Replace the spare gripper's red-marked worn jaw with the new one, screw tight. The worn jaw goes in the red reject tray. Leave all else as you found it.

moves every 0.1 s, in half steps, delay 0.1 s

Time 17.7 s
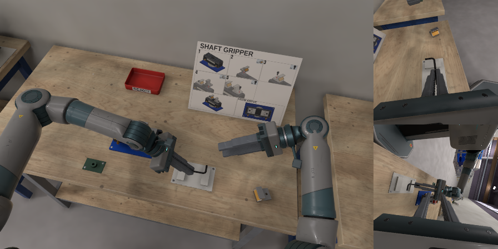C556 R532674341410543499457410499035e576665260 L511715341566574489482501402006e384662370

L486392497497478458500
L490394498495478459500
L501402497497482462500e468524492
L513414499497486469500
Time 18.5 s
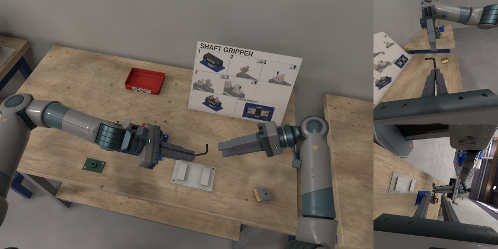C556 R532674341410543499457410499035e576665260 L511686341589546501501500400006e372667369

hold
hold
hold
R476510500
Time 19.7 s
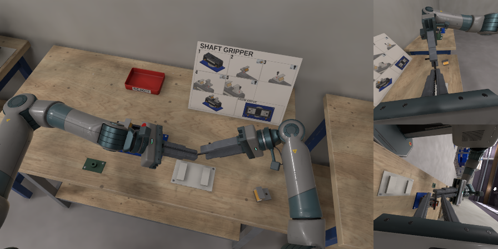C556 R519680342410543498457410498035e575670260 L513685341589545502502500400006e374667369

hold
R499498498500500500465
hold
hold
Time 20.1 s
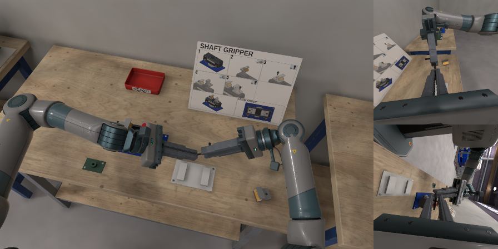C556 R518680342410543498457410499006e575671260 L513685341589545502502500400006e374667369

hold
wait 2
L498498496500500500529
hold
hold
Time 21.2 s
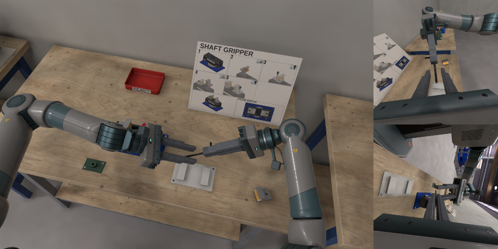C556 R520679342410544498456410501005e575670260 L512684341589545502502500400035e373667369

R466486532455538472500 L427474508500500504500e431462491
R451488537448546466500 L404474520500498509500e404448485
R445490539445548463500 L388478529497496514500e390440478
R444492537445550463500 L378480536499496518500
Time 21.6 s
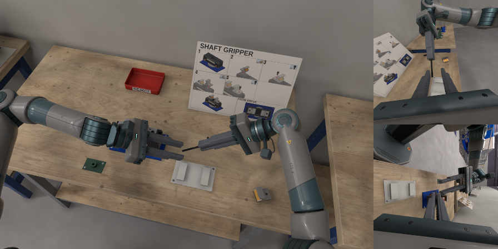C556 R515678347418557503447422533005e575662262 L499680344588548503503500400035e363662368

R444492537445552465500 L375484539498496520500
R444494536446554467500 L375484544498496520500
R444492536448556466500 L377484543498496521500
R442492536452560466500 L377484543498494521500
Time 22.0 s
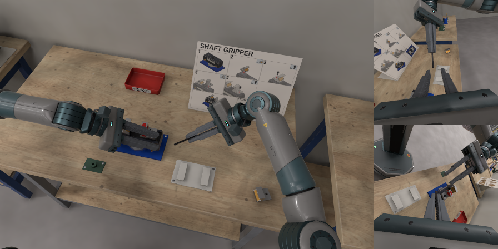C556 R506677354432573504449449569005e571648269 L479678351582557504506500400035e343653362

R443488538456562465500 L376486541498494521500
R444490537461566465500 L374484542498494521500
R446488537463568466500 L374484542498496521500e420478443
R446490537468570466500 L377484543498496521500
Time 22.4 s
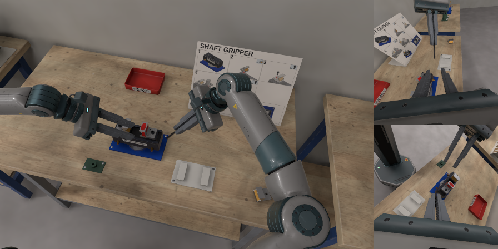C556 R496676361449586504472478593005e561634278 L458675359575565507509500400035e327649354

R448488536470570467500 L377484543498496521500
R448488536472570466500 L377484543498494521500
R447488534474570466500 L386486539497494519500
R446488532476572465500 L403488532498496516500
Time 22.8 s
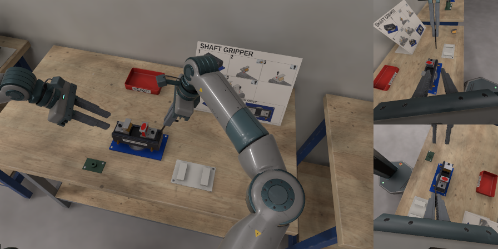C556 R488674368468594505509498600005e547622286 L438673367567573508512500401035e314647344

R446488532480572465500 L431490522499496512500
R447490534483574466500 L461494511
R451504532488570468500 L486496502500500504500
R457524527493560470500
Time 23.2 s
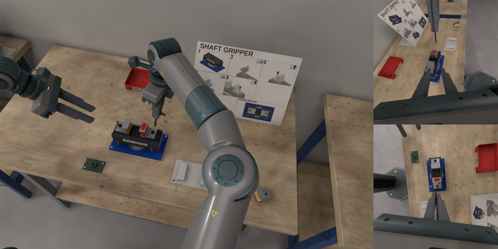C556 R479673374488599501548505587005e525613294 L427672371563577508514500401035e309647339

R469540518497544477500 L501498497501500502500
R484542507
R496536500
R501526497 L503496497
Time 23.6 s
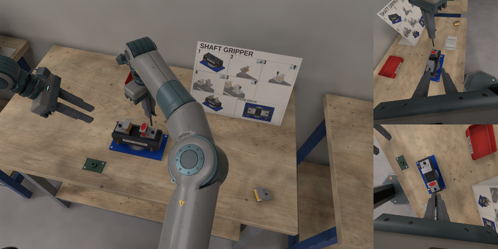C556 R474679377500600500568500573005e510614299 L427672371562578508514500401035e309647340

R501518497
R500514496
R498512496
R500510496
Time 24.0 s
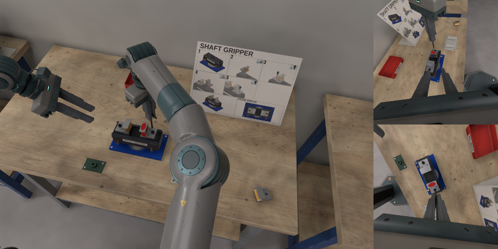C556 R474682377500600500568500573005e510615300 L427672371562578509514500401035e309647340

R500506496
hold
R501500497
hold
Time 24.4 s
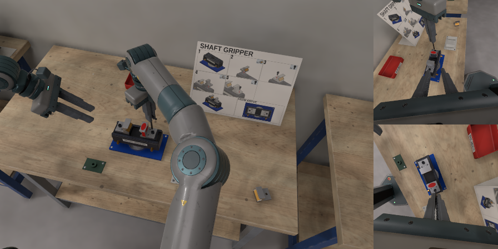C556 R473684377500600500568500573005e511616300 L427672371562578509514500401035e309647340

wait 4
R502498495
R504498494 L503498497
hold
hold
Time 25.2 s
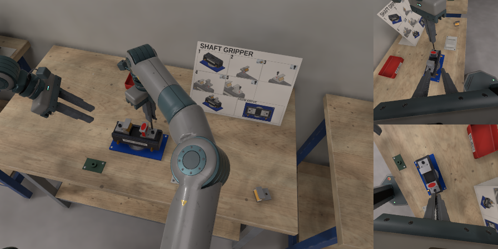C556 R474684377500600500568500573005e511616300 L427672371562578509514500401035e309647340

hold
hold
R500498491
R501500487500502500500
R501504487
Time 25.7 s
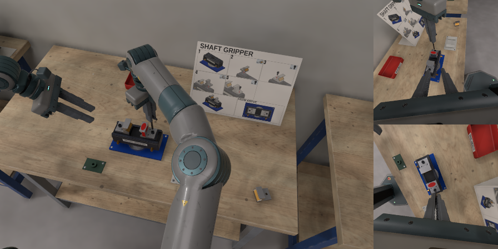C556 R474684377500600500568500573005e511616300 L427672371562578509514500401035e309647340

R500508489
R499510494
R498512496
R500510496
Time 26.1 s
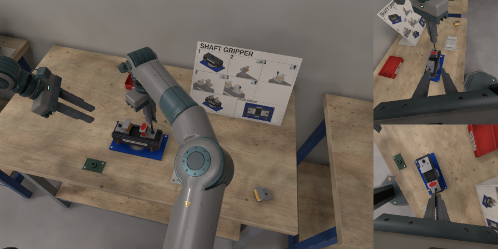C556 R474685376500600500569500572005e513616299 L427672371562578509514500401035e309647340

R500508496
R500506496
R501506497
R501504497
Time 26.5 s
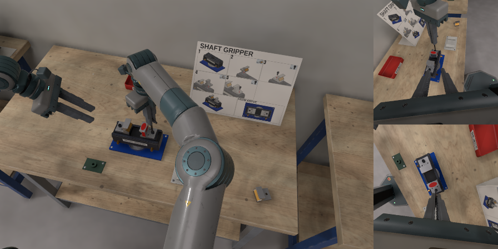C556 R474687376500600500569500573005e513617300 L427672371562578509514500401035e309647340

R501502497
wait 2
R501496497
R501494497
R499492498
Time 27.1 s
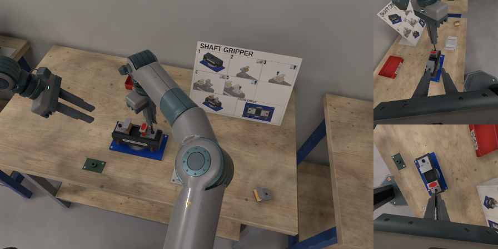C556 R474688376500600499569500573005e513617300 L427672371562578509514500401035e309647340

hold
R499496498
R499500498
R501504497
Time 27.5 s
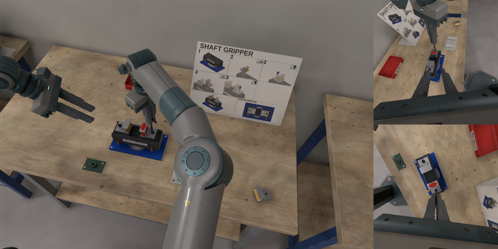C556 R473687376500600500569500573005e513617300 L427672371562578509514500401035e309647340

R501508497
hold
hold
hold
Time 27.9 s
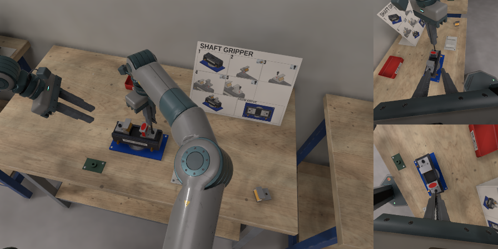C556 R473688376500600500569500573005e513617300 L427672371562578509514500401035e309647340

hold
R500498496
R500494496
R501492497
hold
R501496497
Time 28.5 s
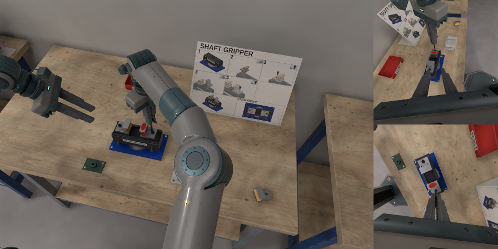C556 R473687376500600500569500573005e512617300 L427672371562578508514500401035e309647340

R500500496
R500502496
R500502496
R501502497502504499500
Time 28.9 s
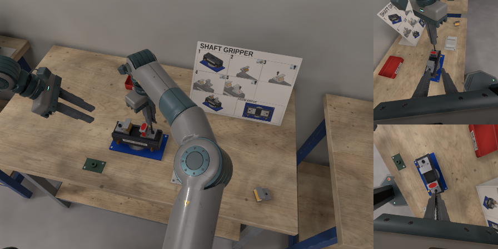C556 R473687376500600500569500573005e512617300 L427672371562578509514500401035e309647340

R501500497502508499500
hold
R503500497500502500500
R503500497500480500500
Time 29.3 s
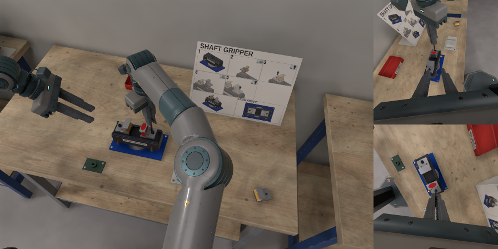C556 R473688376500600500571500570005e513617300 L427672371562578509514500401035e309647340

R501500497500460500500
R500500496500462500500
R500498496500478500500
R500496496501506502500
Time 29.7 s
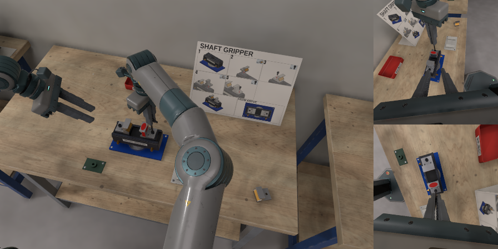C556 R474688376500600500558500581005e513618300 L427672371562578509514500401035e309647340

R500498496501522502500
R500500496501524502500
hold
hold
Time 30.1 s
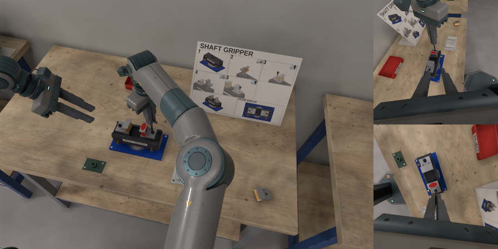C556 R474688376500600500565500576005e513617300 L427672371562578509514500401035e309647340

R498500496
hold
hold
R500498496498456501500
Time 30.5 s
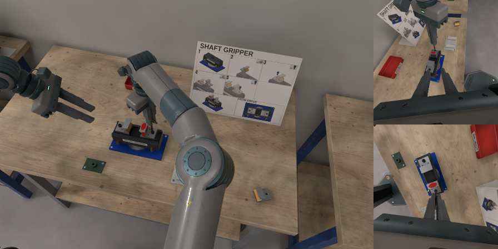C556 R474688376500600500566500575005e513617300 L427672371562578509514500401035e309647340

R501498497498414501500
R500498496498380501500
R500498496501368502500
R500498496501364502500
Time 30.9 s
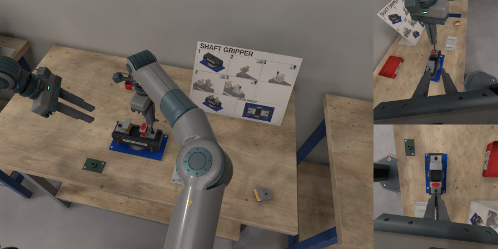C556 R474688376500600500526500597005e513619301 L427672371562578509514500401035e309647340

R500498496501362502500
R500498496499362503500
R500498496498362501500
R500498496498364501500
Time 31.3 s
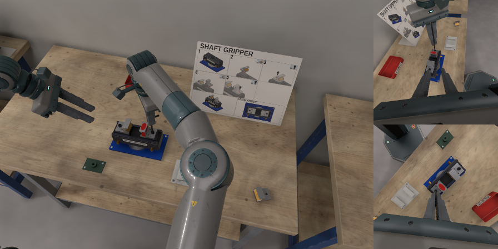C556 R474688376500600500450500587005e515622301 L427672371562578509514500401035e309647340

R500498496501364502500
R501498493499364503500
R502498495499362503500
R502498495498362501500
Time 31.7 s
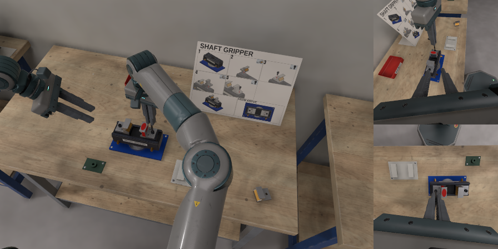C556 R474688376500600500404500527005e516625302 L427672371562578509514500401035e309647340

R502498495498362501500
R502498495500362500500
R502498495500362500500
R502498495500364500500
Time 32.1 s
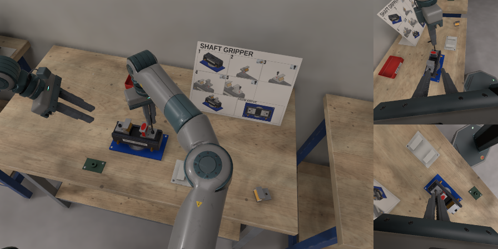C556 R474688376500600500413500451005e516627302 L427672371562578509514500401035e309647340

R502498495498364501500
R502498495498364501500
R500498496499362498500
R500498496499362498500
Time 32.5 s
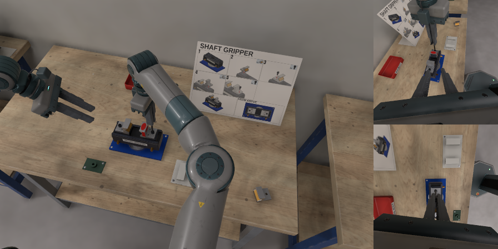C556 R474688376499600500473500404005e517629302 L427672371562578509514500401035e309647340

R500498496499362498500
R501498497500362500500
R503498497500364500500
R503498497500364500500
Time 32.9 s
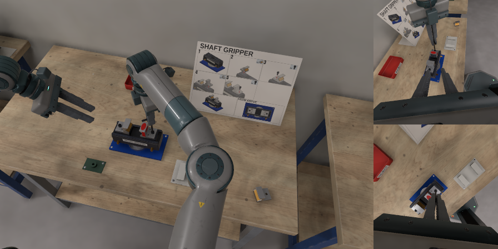C556 R474688376500600500549500413005e516630303 L427672371562578509514500401035e309647340

R501498497500364500500
R501498497500362500500
R501498497499362498500
R500498496500362500500
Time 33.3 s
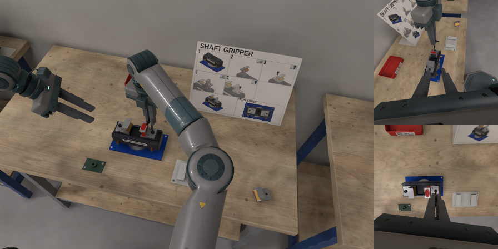C556 R474688376500600500596500472005e517632303 L427672371562578509514500401035e309647340

R500496496502370499500
R500490496500406500500
R500486496500456500500
R500484496500526500500
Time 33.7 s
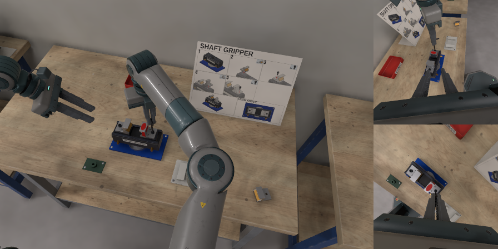C556 R474688376500600500593500537005e517633303 L427672371562578508514500401035e309647340

R500488496500584500500
R500494496500620500500
R501498497500636500500
R501498497500640500500
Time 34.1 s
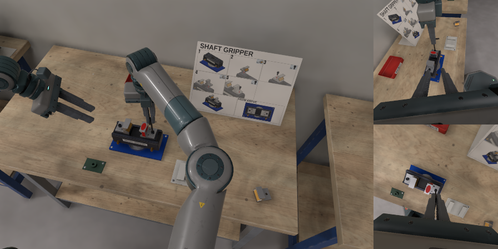C556 R474686376500600500600500494005e516631303 L427672371562578509514500401035e309647340

R501498497500642500500e493488499
R500498496502642499500
R502498495502644499500
R502498495500644500500
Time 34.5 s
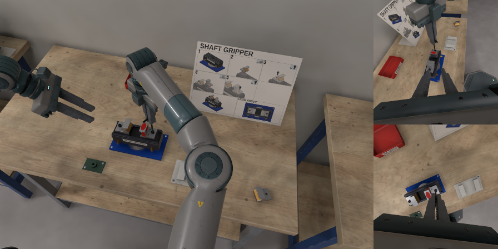C556 R474686376500600500564500424005e516629303 L427672371562578509514500401035e309646340

R503498497501644502500
R501498497501644502500
R501496497502644499500
R500496496500644500500
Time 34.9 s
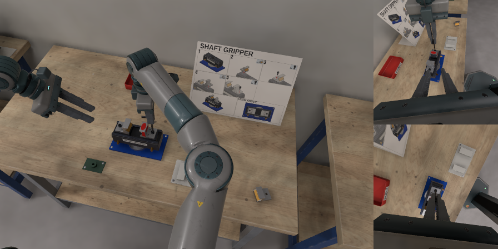C556 R474686376500600500488500401005e516628302 L427672371562578509514500401035e309646340

R500496496500642500500
R500498496500642500500
R500498496500644500500
R500498496500644500500
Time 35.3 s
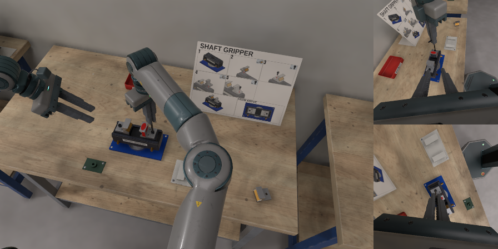C556 R474686376500600499420500441005e516626302 L427672371562578509514500401035e309646340

R500498496502644499500
R501498497502644499500
R501498497500644500500
R501496497500644500500
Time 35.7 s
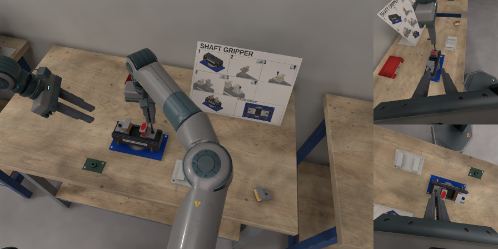C556 R474686376500600500402500518005e516624301 L427672371562578509514500401035e309646340

R500496496500642500500
R500498496500642500500
R500498496500644500500
R501498497500644500500
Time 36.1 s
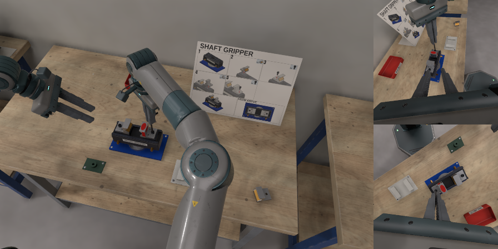C556 R474686376500600500446500584005e515622301 L427672371562578509514500401035e309646340

R501498497500636500500
R501500497500598500500
R500502496500554500500
R500506496
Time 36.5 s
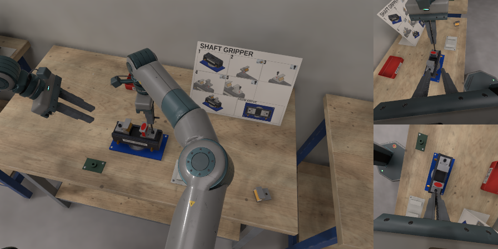C556 R474687376500600500512500599005e514619300 L427672371562578509514500401035e309646340

R500508496
R501506497500502500500
hold
hold
